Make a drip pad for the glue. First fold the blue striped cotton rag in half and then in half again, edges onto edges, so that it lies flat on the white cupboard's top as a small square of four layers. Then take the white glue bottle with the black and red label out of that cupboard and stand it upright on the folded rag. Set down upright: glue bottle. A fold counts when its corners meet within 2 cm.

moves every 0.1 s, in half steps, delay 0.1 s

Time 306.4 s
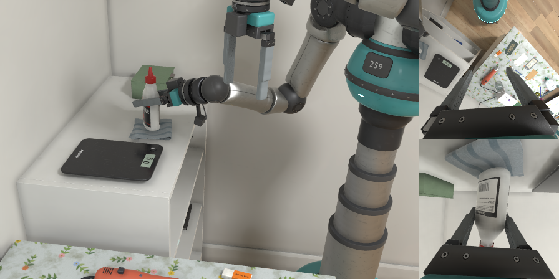C529 R457632546417535544453500412056e561631554 L519582450500600501562500421080e580535425

R502510499
R502510499
R502510499
R500510500
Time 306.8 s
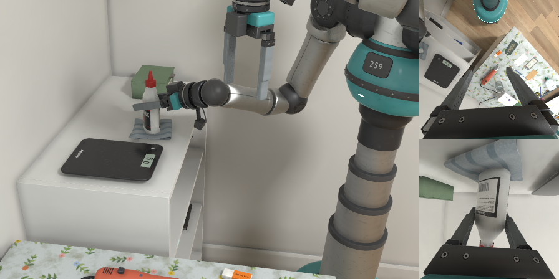C529 R457635546417535544453500412056e562631554 L519582450500600501562500421080e580535425

R499510498
R501512498502498499500
R500498500500500500500
hold
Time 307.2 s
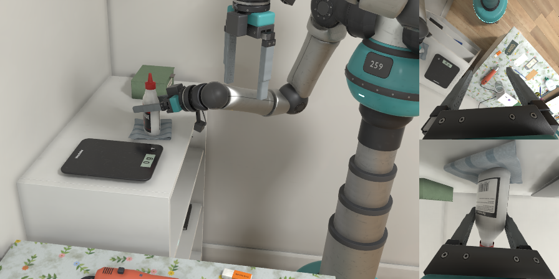C529 R457635546417534544453500412056e562631554 L519582450500600501562500421080e580535425

R500500500
hold
hold
hold
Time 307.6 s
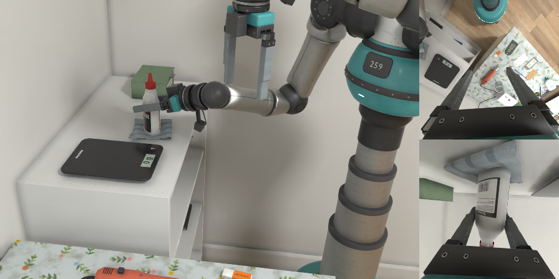C529 R457635546417534544453500412056e562631554 L519582450500600501562500421080e580535425

R500500500500500500524
hold
hold
hold
hold
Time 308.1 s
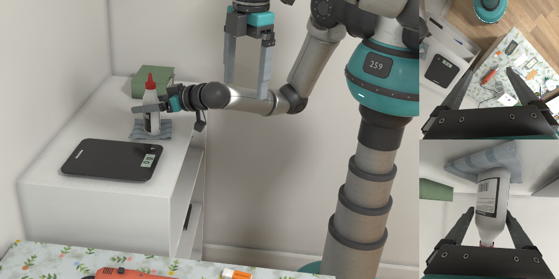C529 R457635546417534544453499412078e562631554 L519582450500600501562500421080e580535425

hold
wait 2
R516498491501498498500
R534494482
R551492473
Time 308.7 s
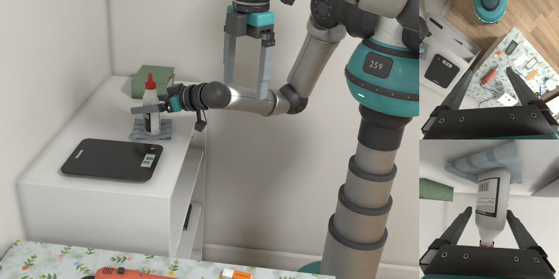C529 R459635544417535544454500411080e565631554 L519582450500600501562500421080e580535425

R558492469
R564488467
R565484465
R563476466
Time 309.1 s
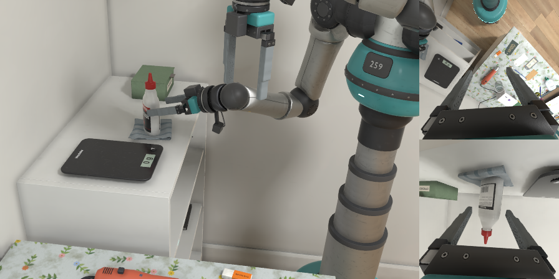C529 R472632538417535544454501411080e573633551 L519582450501600501562500421080e580535425

R560468469
R549470476
R534476482
R516488489
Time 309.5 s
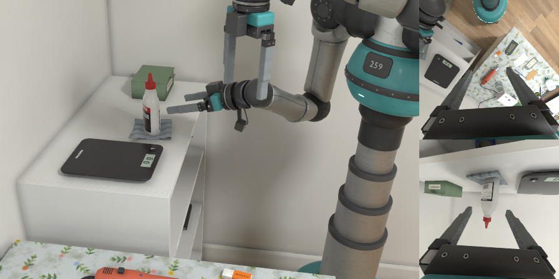C529 R484626531417535544454500411080e578634548 L519582450500600501562500421080e580535425

R503496497
hold
hold
hold
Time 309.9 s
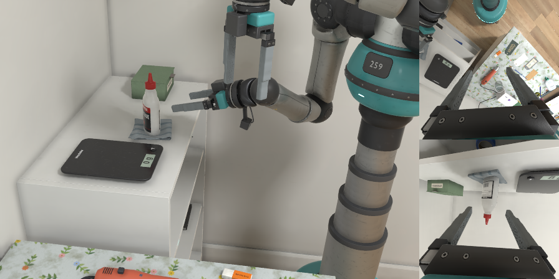C529 R486625531417535544453501412080e579634547 L519582450500600501562500421080e580535425

hold
hold
hold
hold
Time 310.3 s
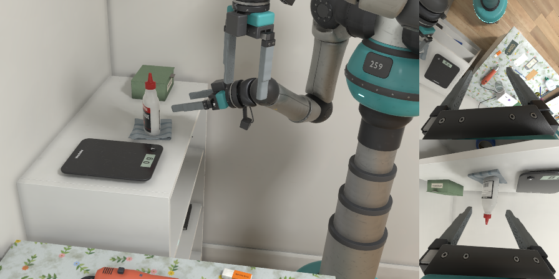C529 R486625531417535544453501412080e579634547 L519582450500600501562500421080e580535425

hold
hold
hold
hold
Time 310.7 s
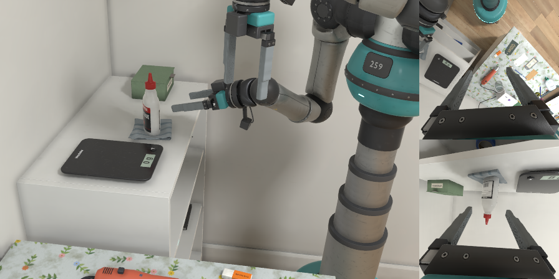C529 R486625531417535544453501412080e579634547 L519582450500600501562500421080e580535425

done
